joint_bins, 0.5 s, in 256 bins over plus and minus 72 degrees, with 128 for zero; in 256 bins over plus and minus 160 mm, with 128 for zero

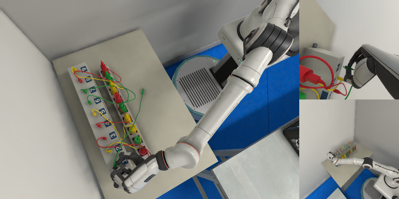R joints -28 68 51 96 -38 -134, 945 267 182, 60 -66 -46, 74 67 -1, 0, tips 25 51 154, 26 79 157, 9 64 89, -14 62 79, -32 60 72. Torso joints 580. Base. Camera 849 273 891, -20 -25 -95, -89 45 7

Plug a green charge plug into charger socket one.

128 128 128 128 128 128 0 127 118 134 126 136 135 128 128 128 128 129 127 127 128 127 128 128 128 128
